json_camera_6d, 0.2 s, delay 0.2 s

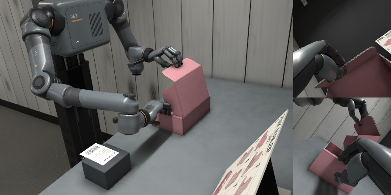R 53 80 1106, 43 46 78, 41 -87 28, 34, tips 17 22 123, 26 72 125, 6 72 125, -15 72 121. L 120 -129 1136, 71 67 -21, -39 62 68, 0, tips 16 -42 122, 24 -56 124, 6 -56 123, -13 -56 121. Base. Camera 627, -8 -90 -43
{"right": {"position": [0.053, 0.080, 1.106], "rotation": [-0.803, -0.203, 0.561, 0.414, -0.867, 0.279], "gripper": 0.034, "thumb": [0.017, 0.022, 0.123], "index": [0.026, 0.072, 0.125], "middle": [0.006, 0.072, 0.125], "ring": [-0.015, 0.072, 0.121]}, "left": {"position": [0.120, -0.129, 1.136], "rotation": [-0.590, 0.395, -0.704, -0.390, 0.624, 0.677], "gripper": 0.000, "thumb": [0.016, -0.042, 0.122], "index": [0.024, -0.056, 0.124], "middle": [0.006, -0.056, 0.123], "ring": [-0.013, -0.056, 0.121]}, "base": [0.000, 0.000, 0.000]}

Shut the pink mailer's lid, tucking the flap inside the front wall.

{"right": {"position": [0.054, 0.094, 1.114], "rotation": [-0.806, -0.216, 0.551, 0.431, -0.851, 0.298], "gripper": 0.019, "thumb": [0.017, 0.022, 0.123], "index": [0.025, 0.065, 0.124], "middle": [0.006, 0.066, 0.124], "ring": [-0.015, 0.072, 0.121]}, "left": {"position": [0.123, -0.091, 1.151], "rotation": [-0.595, 0.396, -0.699, -0.337, 0.667, 0.665], "gripper": 0.001, "thumb": [0.016, -0.040, 0.122], "index": [0.024, -0.058, 0.124], "middle": [0.006, -0.058, 0.123], "ring": [-0.013, -0.060, 0.122]}, "base": [0.000, 0.000, 0.000]}
